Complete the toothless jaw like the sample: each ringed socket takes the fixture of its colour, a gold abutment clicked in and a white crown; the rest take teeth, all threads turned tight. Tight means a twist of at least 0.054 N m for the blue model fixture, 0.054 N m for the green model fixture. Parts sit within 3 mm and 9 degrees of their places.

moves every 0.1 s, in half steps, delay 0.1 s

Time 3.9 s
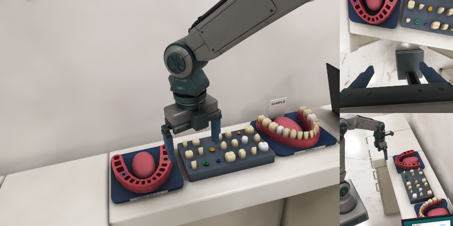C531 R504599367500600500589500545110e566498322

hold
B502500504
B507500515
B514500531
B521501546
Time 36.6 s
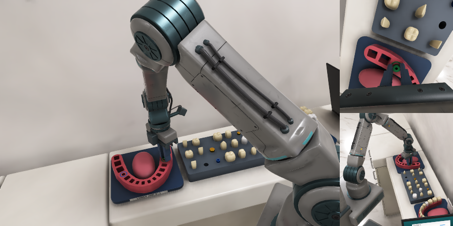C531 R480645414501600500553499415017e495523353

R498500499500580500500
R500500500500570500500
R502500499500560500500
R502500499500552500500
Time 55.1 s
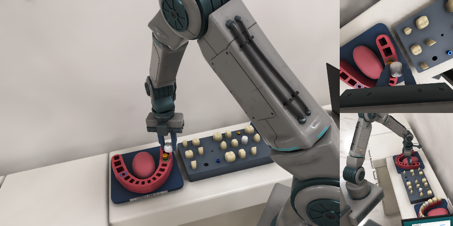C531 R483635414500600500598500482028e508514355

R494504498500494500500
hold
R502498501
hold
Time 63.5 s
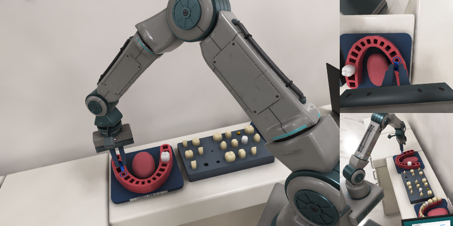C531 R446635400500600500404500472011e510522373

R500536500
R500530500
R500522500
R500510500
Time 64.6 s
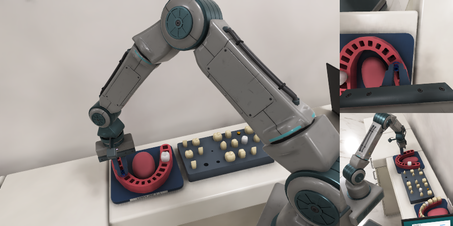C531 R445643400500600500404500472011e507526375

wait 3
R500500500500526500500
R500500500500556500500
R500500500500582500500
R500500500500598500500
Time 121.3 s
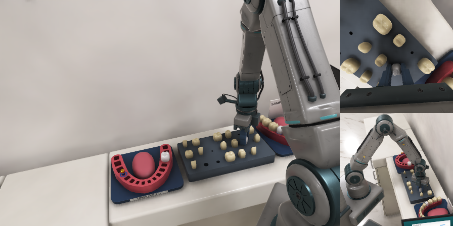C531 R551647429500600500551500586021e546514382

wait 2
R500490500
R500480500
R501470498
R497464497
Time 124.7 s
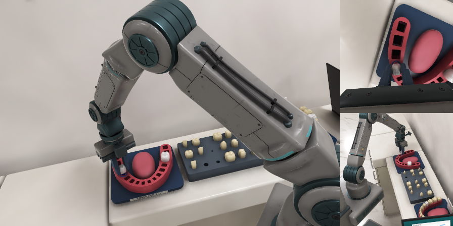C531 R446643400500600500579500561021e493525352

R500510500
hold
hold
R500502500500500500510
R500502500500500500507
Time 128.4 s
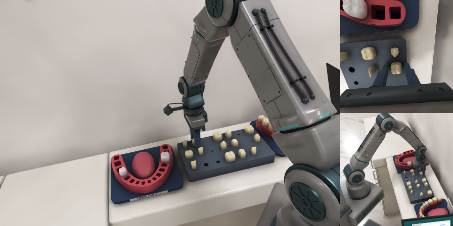C531 R508646434500600500479500598039e529519382

R500500500
R500500500500500500461
hold
hold
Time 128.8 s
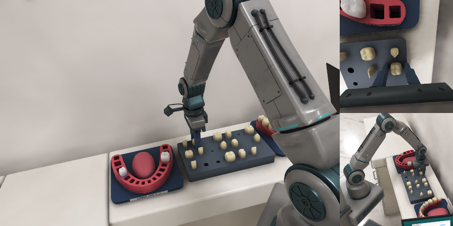C531 R508647434500600500480500598027e529519383

hold
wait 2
R501480498
R501458498e501478473
R501438498e505470464
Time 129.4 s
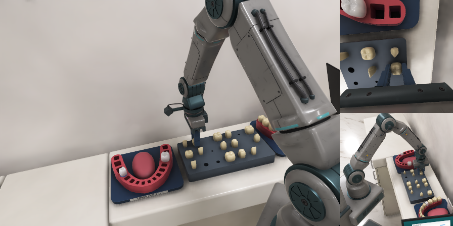C531 R508646434500600500480500598026e529518382

R492426498500502500500e512468462
R472428497500516500500
R442440491500534500500
R411464485500546500500
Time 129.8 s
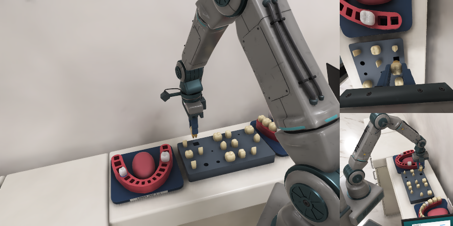C531 R506631433500600500485500599026e531512373

R394488480500554500500
R385500480500560500500
R383500479500564500500
R385500480499568502500
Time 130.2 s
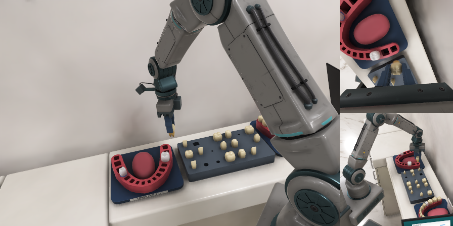C531 R484626430500600500524500597026e519514368

R385500480499570502500
R385500480499570502500
R386500478500568500500
R397500481500562500500
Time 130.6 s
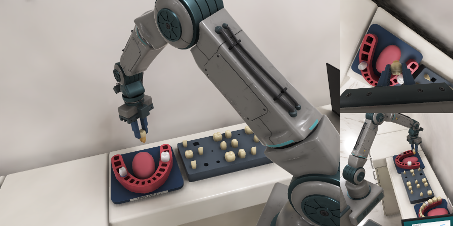C531 R458626425500600500570500572026e503522364

R411502485501556502500
R433504488501550502500
R453504491499540502500
R474502495500524500500
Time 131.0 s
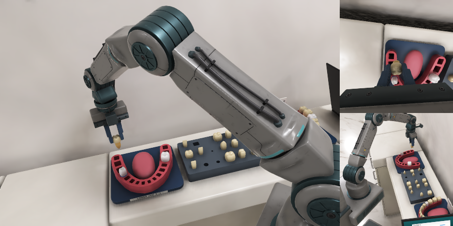C531 R439627422500600500593500536026e492531361

hold
hold
hold
hold
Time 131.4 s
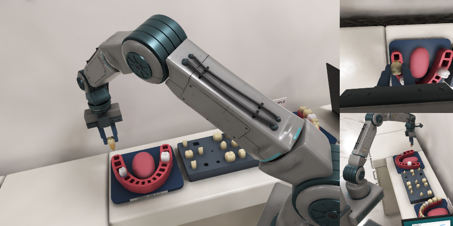C531 R436627421500600500597500525026e489533360

hold
R501520502
R501542502
R501554502
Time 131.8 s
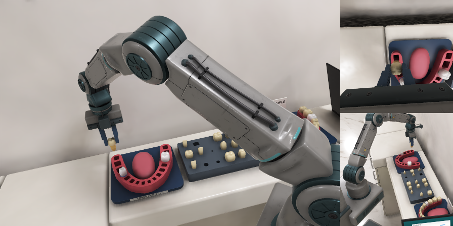C531 R436630421501600500597499526026e489534361

R502552501
R500546500499500502500
R500540500
R500530500
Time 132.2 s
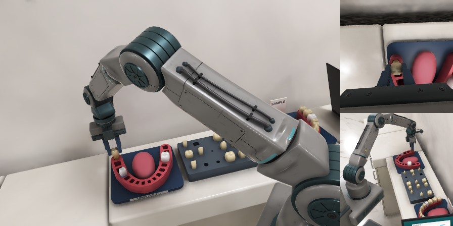C531 R436641422500600500597500526026e487538363

R500522500
R500510500
hold
hold
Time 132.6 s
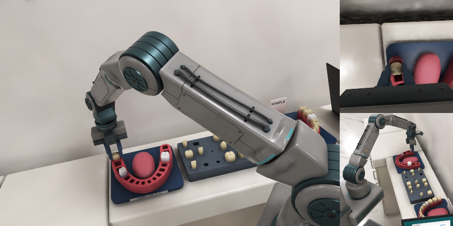C531 R436645421500600500597500526026e486541364

R500500500500500500510
R500500500500500500507
hold
hold
R500494500
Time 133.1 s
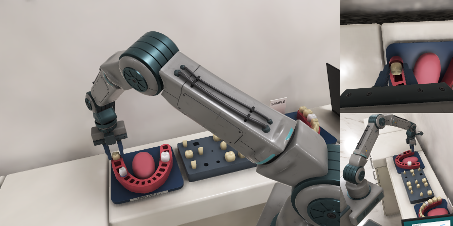C531 R436645421500600500597500526033e486541364

R500484500
R500472500
R500462500
R515458504500494500500
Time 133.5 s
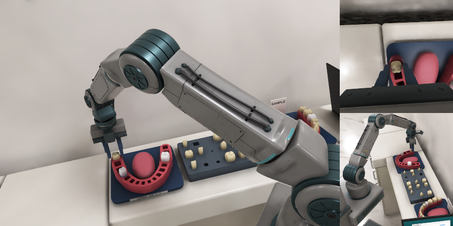C531 R436642421500600500597500526033e487539363

R542460507500484500500
R577470514500474500510e539452500
R608486523501468498500
R624496525501464498500
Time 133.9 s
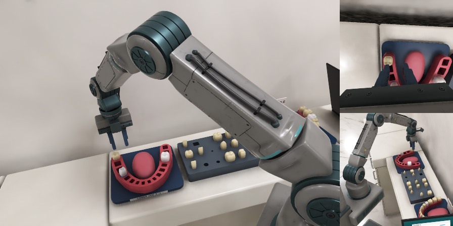C531 R445633423500600500593500536033e493531363

R628500524500462500500
R630500526500458500500
R628500526499456498500
R628500524499454498500
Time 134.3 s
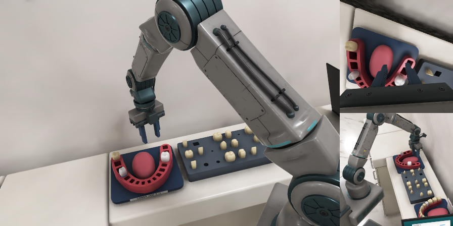C531 R472633428500600500579500562043e507520367

R628500524500452500500
R630500524500450500500
R630500524501450498500
R628500524501452498500
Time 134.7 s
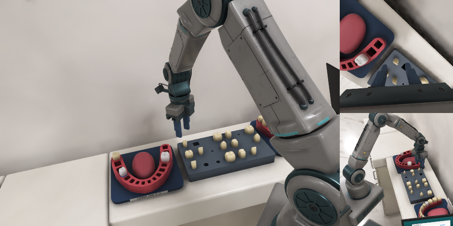C531 R501633434500600500551500586043e523514373

R628498526500452500500
R628500526500454500500
R628500524501456498500
R624500523501458498500
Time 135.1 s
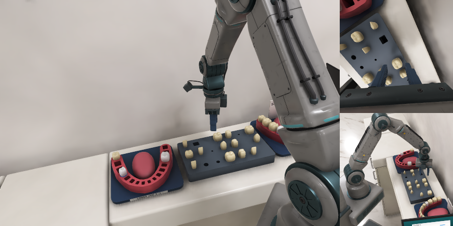C531 R529633439499600500518500598043e540511377

R614500522500462500500
R596502519500468500500
R571504515501472498500
R542504507501480498500
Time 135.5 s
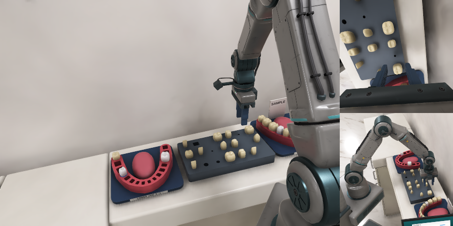C531 R554633443499600500489500599043e554512381

R516502502
R504500501500498500500
R500500500
hold
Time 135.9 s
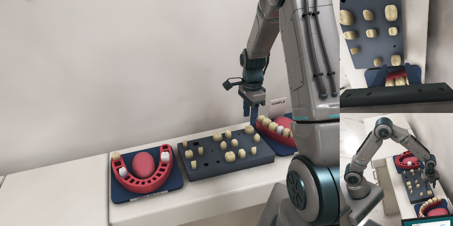C531 R559634444500600500480500598043e557512382

R500512500
R499534498
R499548498
R500546500
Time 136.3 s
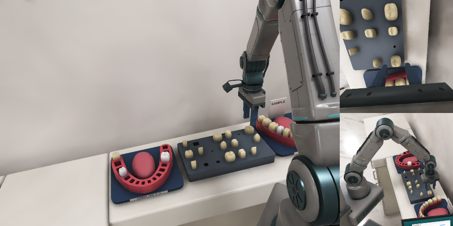C531 R559637444500600500480500598043e557514384

R500538500
R500528500
R501518498
R500510500
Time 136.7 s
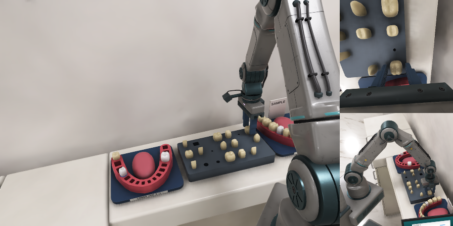C531 R559646444500600500480500598043e557518388

R500504500
hold
R500500500500500500460
R500500500500500500460
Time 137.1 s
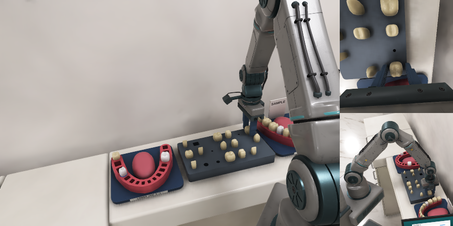C531 R559647444500600500480500598043e557519389

R500500500500500500463
hold
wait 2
R500480500
R500458500
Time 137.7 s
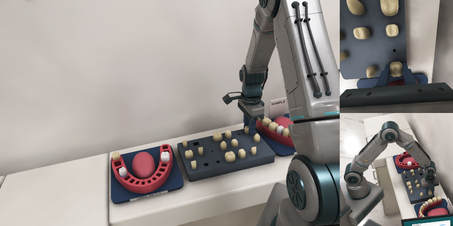C531 R559647444500600500480500598029e557519389

R501438498
R495426497500502500500
R467428491500510500500
R434440482498520499500
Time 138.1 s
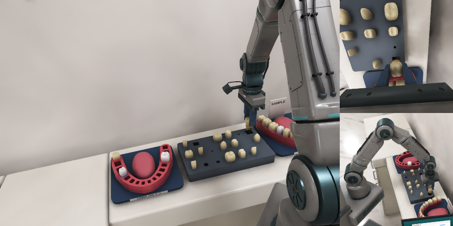C531 R559635444500600500480500598029e557513382

R403464476498526499500
R384488471500530500500
R376500469500534500500
R374500468499538502500e433500480
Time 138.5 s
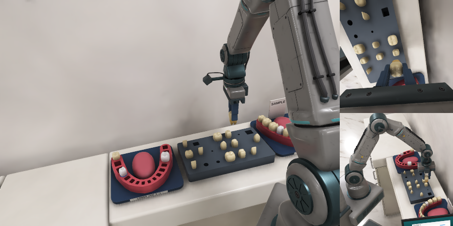C531 R539626439500600500499500600029e547508374

R376500467499542502500
R376500467500544500500
R376500469500544500500
R374500468499544502500
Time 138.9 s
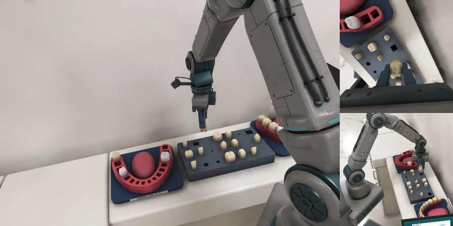C531 R512626432501600500530500596029e533509370

R376500467499544502500
R376498469499546502500
R376500469499546502500
R376500469500544500500
